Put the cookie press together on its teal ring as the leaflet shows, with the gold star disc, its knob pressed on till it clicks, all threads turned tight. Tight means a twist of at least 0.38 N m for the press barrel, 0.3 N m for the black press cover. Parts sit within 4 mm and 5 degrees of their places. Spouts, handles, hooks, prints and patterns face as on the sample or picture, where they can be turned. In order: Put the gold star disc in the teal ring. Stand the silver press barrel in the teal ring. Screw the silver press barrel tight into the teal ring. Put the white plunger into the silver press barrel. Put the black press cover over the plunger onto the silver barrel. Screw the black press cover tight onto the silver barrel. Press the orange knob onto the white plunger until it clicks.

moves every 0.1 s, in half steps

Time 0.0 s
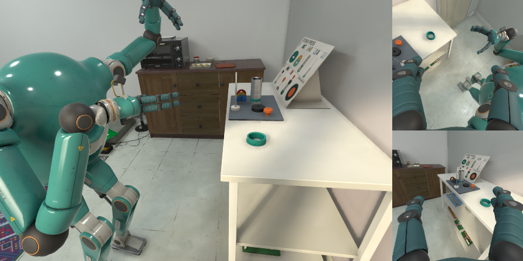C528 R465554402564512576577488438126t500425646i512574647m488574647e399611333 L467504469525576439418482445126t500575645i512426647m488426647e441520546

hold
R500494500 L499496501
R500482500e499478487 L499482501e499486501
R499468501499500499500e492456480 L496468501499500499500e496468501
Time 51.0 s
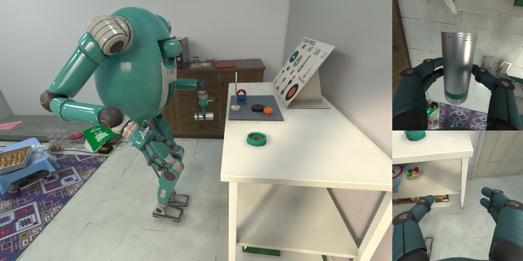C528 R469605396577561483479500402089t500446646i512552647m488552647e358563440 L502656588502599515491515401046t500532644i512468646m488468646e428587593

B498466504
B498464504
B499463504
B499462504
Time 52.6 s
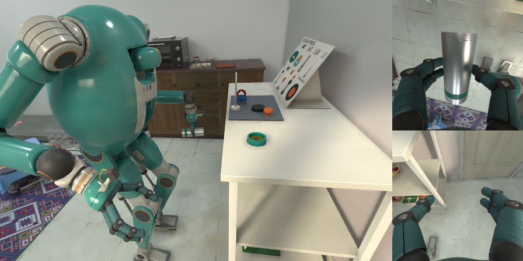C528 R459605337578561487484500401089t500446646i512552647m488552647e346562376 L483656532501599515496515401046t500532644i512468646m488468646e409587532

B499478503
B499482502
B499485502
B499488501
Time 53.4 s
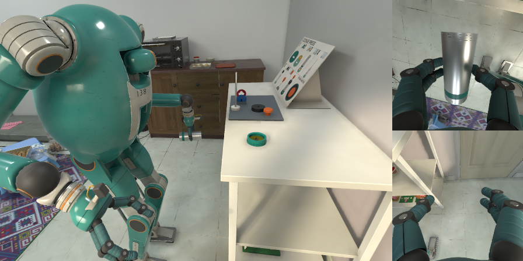C528 R458605327578561488485500401089t500446646i512552647m488552647e344562365 L479656521501599515497515401046t500532644i512468646m488468646e406587521

hold
L506486489498506491500
L514470474494512481500
L520454460491518473500
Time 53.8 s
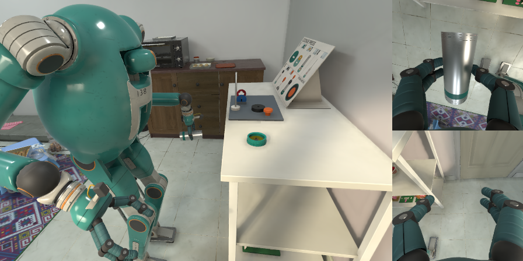C528 R458605327578561488485500401089t500446646i512552647m488552647e345562365 L481653519508599512493513401046t500532644i512468646m488468646e403586521

L526442452490524466500t500466488i500530489m500530489
L531434445486528458500
R503500503i500501500m500501500 L535430441484528455500
R513498515499496499500 L534428439482528454500e462474521
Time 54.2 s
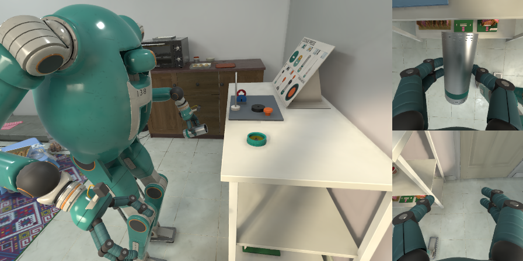C528 R458605327578561488485500401089t500446646i512552647m488552647e345563365 L489639506538592498477507403046t500532645i512469646m488469646e393582522

R525494531499490496500 L534428439481526455500e469474528
R542490549497482494500 L534428442477526456500
R555486563496478490500 L534426442475526458500
R563486575498476489500 L531424442475522458500
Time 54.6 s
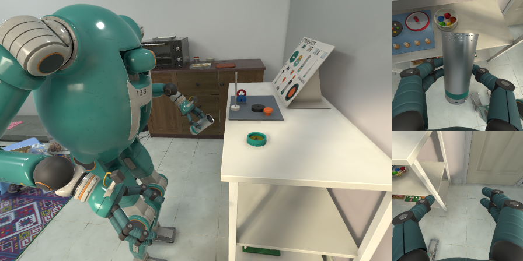C528 R467603337582557496497498400090t500446646i512553647m488553647e348566364 L497622492563573474460502408046t500532645i512469646m488469646e389577529

R567484580498474489500 L527422443474520459500
R570484580498474489500 L525420445476520462500
R570484580498474489500 L524418446478518464500
R570484582499472487500 L522414447477518466500
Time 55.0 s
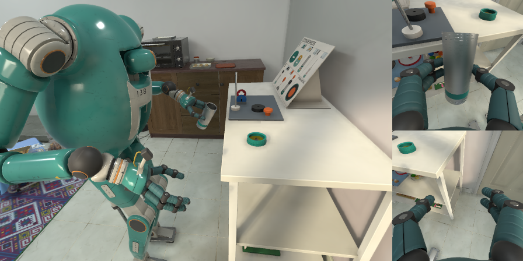C528 R482599355586550512516496401090t500446646i512553647m488553647e358574361 L503604479576545453447500415046t500532645i512469646m488469646e390574536

R568486581499472487500 L519414447477516466500
R570484580499474487500 L519416447477516469500
R570484580501474489500 L521416446479516471500
R568484581501474489500 L531424439479514474500
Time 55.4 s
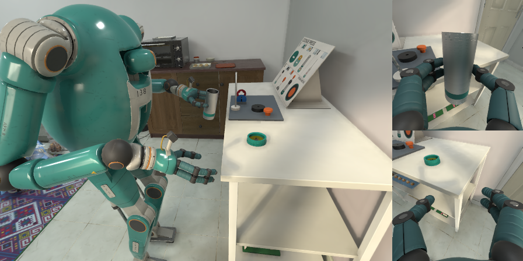C528 R498595374586542529535493407090t500446646i512553647m488553647e374582357 L508584467576518438437500422046t500532645i512469646m488469646e400574543

R568486581501474489500 L541438433480510478500
R571486581502474487500 L554458426485508484500
R571486578502474487500 L562476422491506490500
R566494570502480490500 L567492422
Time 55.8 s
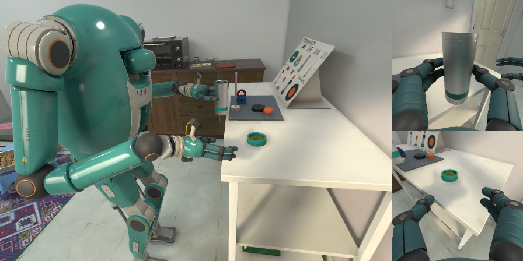C528 R513592392582533546552490415090t500446646i512553647m488553647e393587354 L519574451574500432432500426046t500532645i512469646m488469646e417584534

R561504561502486493500 L570502423
R553510552502490496500 L571506424
R550516543500492497500 L571506424
R549524539501496499500 L570506425e573512428
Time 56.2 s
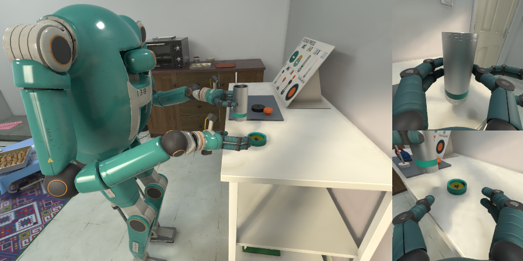C528 R526594404579530554559488420090t500446646i512553647m488553647e408589356 L535575434573500432432500427046t500532645i512469646m488469646e433591515

R547528533 L564508431
R540524529500500500500 L549516447
R530518521 L534524463
R514510512 L519532482
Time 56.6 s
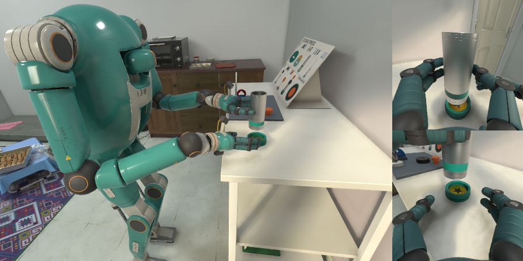C528 R535600411579529554559488420090t500446646i512553647m488553647e417590360 L546578421573500432432500427046t500532645i512469646m488469646e445591505

L506532495
L500520500
hold
hold
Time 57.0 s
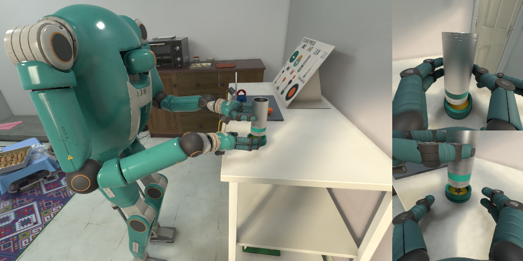C528 R535600411579529554559488420090t500446646i512553647m488553647e417590361 L547583420573500432432500427046t500532645i512469646m488469646e446591506

hold
L497510497
L495518494
L496520496
L499518499
